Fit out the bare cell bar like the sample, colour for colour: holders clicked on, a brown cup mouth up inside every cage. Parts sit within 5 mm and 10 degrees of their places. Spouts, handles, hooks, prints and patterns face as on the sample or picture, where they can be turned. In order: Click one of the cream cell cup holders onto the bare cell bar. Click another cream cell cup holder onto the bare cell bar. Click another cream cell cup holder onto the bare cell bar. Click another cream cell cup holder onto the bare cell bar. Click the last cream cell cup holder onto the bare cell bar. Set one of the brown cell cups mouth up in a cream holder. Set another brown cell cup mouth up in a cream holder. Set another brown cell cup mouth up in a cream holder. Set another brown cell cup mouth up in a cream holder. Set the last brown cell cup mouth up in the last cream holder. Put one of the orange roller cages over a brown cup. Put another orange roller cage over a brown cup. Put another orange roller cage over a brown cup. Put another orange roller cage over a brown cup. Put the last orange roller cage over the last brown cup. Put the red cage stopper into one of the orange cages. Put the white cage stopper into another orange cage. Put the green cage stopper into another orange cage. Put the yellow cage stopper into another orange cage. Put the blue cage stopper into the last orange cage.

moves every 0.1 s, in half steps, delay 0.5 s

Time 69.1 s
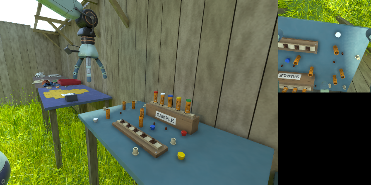C512 R439509403500600501470499595142t500418647i571541647m429541647e383426341

hold
B504500503
B513500512
B526499524
B538499535
B549499544
B556500550
B560500554
B562501557
B560501556
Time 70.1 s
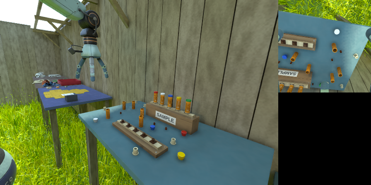C512 R442509409500600501465499594142t500418647i571541647m429541647e387426343

B556500552
B550500546
B541500537
B529499527
B516499515
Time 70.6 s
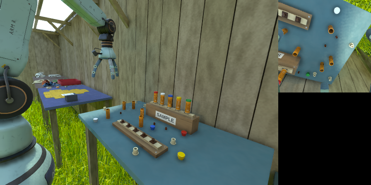C512 R456509433500600501447499585142t500418647i571541647m429541647e413426357

hold
hold
hold
hold
hold
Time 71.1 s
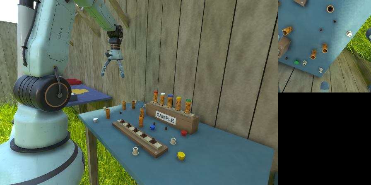C512 R462509453499600500435499576142t500418647i571541647m429541647e432426372

hold
hold
R490512507500504500500t500503500i497498500m503498500
R480528517500510500500t500512500i490494500m510494500
R474538526500514500500i490494500m510494500
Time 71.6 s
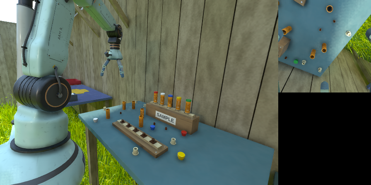C512 R461509452500600501435499576142t500418647i571541647m429541647e433426373

R470542528500514500500t500510499i491495499m509495499
R466548530500516500500t500507499i491495499m509495499
R462552532500518500500t500506500i490495500m510495500
R461554533500520500500t500505500i489494500m511494500
R461556533500520500500t500506500i489494500m511494500
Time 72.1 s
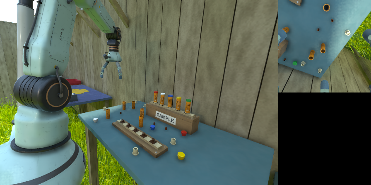C512 R458513455500600501439499579132t500426647i564537647m436537647e433427375

R465558531502518501500t500507500i490494500m510494500
R466560530502518501500t500508500i490494500m510494500
R468562526500518500500t500509500i490494500m510494500
R472566524500520500500t500509500i490494500m510494500
R477566521502518501500t500509500i490494500m510494500
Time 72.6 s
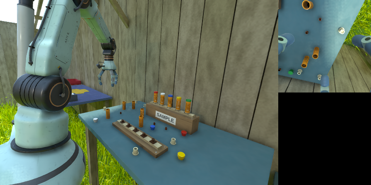C512 R448527464500600500454500589102t500437646i549529647m451529647e434430385

R480568517503516500500t500512500i490494500m510494500
R483568513501514498500t500512500i490494500m510494500
R489566509500510500500t500512500i491495500m509495500
R492558507502506501500t500512500i496497500m504497500
R495550504502504501500t500512500i496498500m504498500
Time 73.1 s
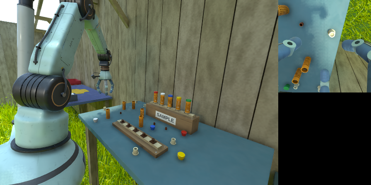C512 R440544471500600499471501596071t500450646i535520647m465520647e433435398

R496540502t500502499i495497498m505497498
R497532500t500511496i482490492m518490492
R500518500t500504499i495497498m505497498
Rt500513496i488493494m512493494
Rt500497502i506504503m494504503
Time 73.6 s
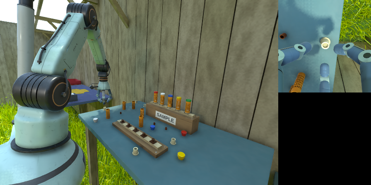C512 R436562475500600500481500598040t500468647i523513647m477513647e433442409

Rt500497502i509505504m491505504
R500502500t500495503
R503510500
R504520498
R504522498
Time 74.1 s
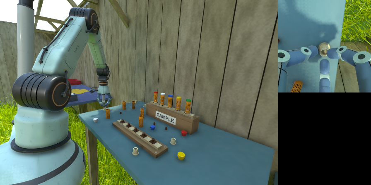C512 R436568475500600500481500598013t500480643i510506642m490506642e433445412

R503518500
R500510500
hold
hold
Rt500505500i496498500m504498500
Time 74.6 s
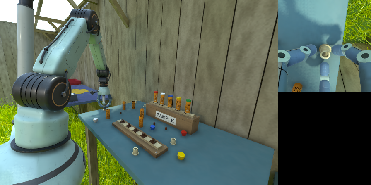C512 R437571474500600500481500598032t500475646i520512646m480512646e434446414

hold
Rt500505500i496498500m504498500
Rt500505500i496498500m504498500
Rt500505500i496498500m504498500
Rt500505500i496498500m504498500
Rt500505500i496497500m504497500
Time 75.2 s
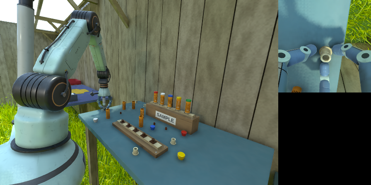C512 R437572474500600500481500598030t500476646i520512646m480512646e434447415

Rt500501500i499499500m501499500
Rt500510495i486492492m514492492
Rt500519488i475486482m525486482
Rt500526483i468482473m532482473
Rt500524484i468483474
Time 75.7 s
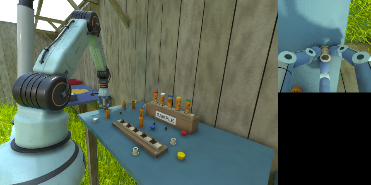C512 R437572474500600500481500598017t500485647i515509647m485509647e434447415

Rt500523485i469484475m531483475
Rm530483476
Rt500522486
R504500498
R521496485
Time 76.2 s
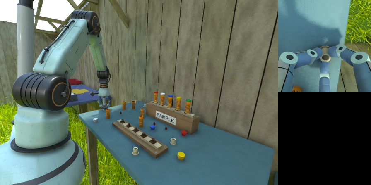C512 R437572474500600500481500598011t500488645i513507646m487507646e434447415

R541490471
R563484454
R575478441
R575476431i468486476m531483476
R572476426
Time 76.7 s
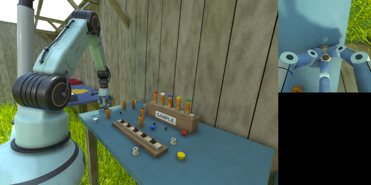C512 R437572474500600500481500598011t500488645i513506645m487507645e434447415

R567476422
R563476417
R557476413
R549478409
R544480406
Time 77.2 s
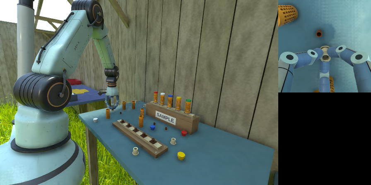C512 R456567459500600501481499598011t500488645i513507645m487507646e441441404

R538482404i469483476m532484475
R530486405
R522492412
R515500432497502500500
R507508456
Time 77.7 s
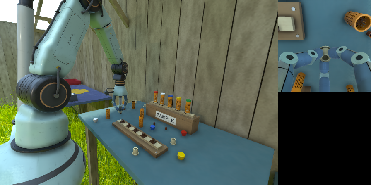C512 R472561435500600501481499598011t500488645i512508645m487507646e444433387

R504508481
hold
R500500500
hold
R500502500
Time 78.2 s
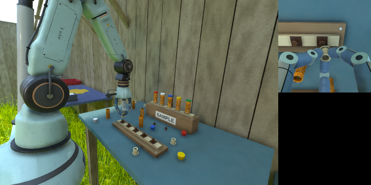C512 R478559412500600501482499598011t500488645i512508645m487507646e441428374

R497508500
R493514500
R493514500i469483475m532485474
R497512500
R500512500
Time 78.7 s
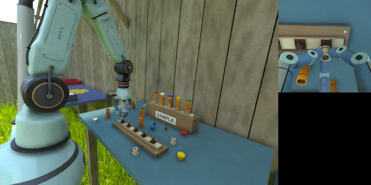C512 R479559411500600500482500598011t500488645i512508645m487507646e441428374

R498514499
R498516499i468485476m530483476
R498518499
R498520499
R498520499
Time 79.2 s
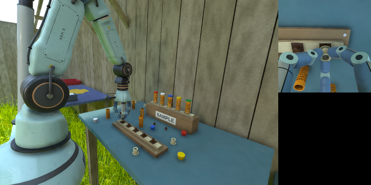C512 R478563411500600500482500598011t500488645i513507645m488508645e443429376

R498516499i468484476m529481477
hold
hold
hold
R498506499t500518490i475488484m523486484
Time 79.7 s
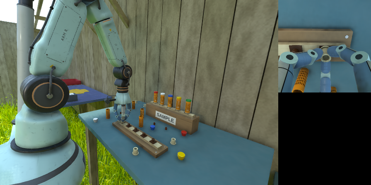C512 R478565411500600500482500598011t500488645i514506646m489509645e445430377

R498500499t500506497i491495496m509495496
Rt500499500i501500500m499500500
R497500500t500497500i502502500m497501500
R501482506t500495500i504502500m496502500
R505460516t500491500i506505500m493503500
R514450538t500490501i505505500m494503501
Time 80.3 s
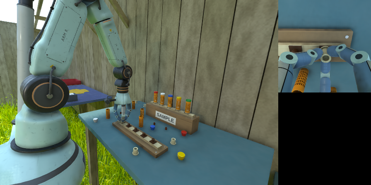C512 R478565411500600500482500598011t500488645i514505646m489508645e445430377

R523454559t500494501
R534468579
R539482593i500501501
R540494598m499500500
R540500601
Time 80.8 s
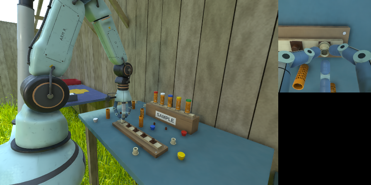C512 R478561412500600500482500598022t500482645i518508646m484511645e442429375

R540506601
R540510601
R541514600
R541516600
R540518601
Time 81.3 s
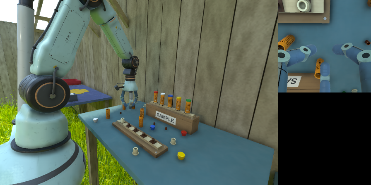C512 R487553434499600499482501598032t500476646i521512647m480512646e447433384

R540520601
R541522597
R539524596
R536530593
R533536584502500497500
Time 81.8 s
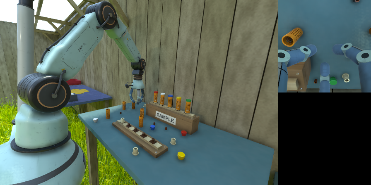C512 R498555462499600499482501598032t500476646i521512647m479512646e457446403

R526536559
R515532533
R507518515
hold
hold
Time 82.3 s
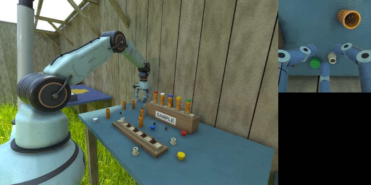C512 R508561489499600499481501598032t500476646i521512647m479512646e465470421

R500500500
R500502500t500504500i495497499m503498500
R501512498
R502520497t500504501i495498500
R502520497t500504500i496498500m503498500
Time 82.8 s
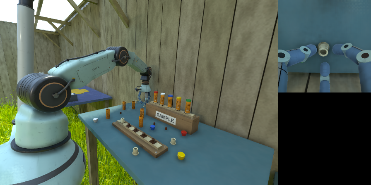C512 R512568498500600500481500598032t500476646i521512647m479512646e467484427

R501514498t500505500i496498500m503498500
R500508500t500505500i496498500m503498500
Rt500505500i496498500m504498500
Rt500501500i498499500m504498500
Rt500505498i494496497m505497498
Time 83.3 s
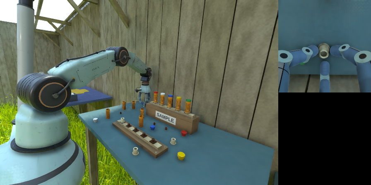C512 R512570498500600500481500598025t500479646i517509646m482511646e468484427

Rt500515492i482489488m518489489
Rt500524486i472483478m527484479
Rt500519489i477487484m522487484
Ri479487485m521487485
R500498500m521487486
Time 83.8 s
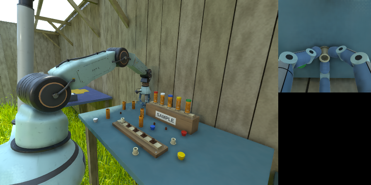C512 R513572498500600500481500598016t500485647i513508647m485509647e468485428

R499480494
R495458486
R486446465
R477448443
R471454424t500519489i477487484m522486484
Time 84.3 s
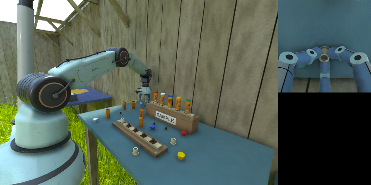C512 R513572498500600500481500598012t500486646i511507645m487508645e468485428

R467466414499500502500t500522487i474486481m525484481
R467476406t500524485i472484478m528482478
R466484404t500525484i471483476m529482477
R468490402
R469494400
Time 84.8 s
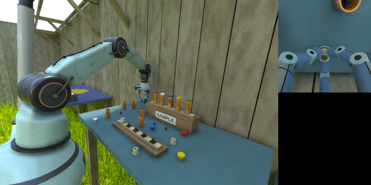C512 R510562490501600500481500598012t500486646i511506645m487508645e465471421

R470496402
R472500400
R474502399
R476502401t500523486i474484480m526483480
R478502402t500525484i472483477m529481476
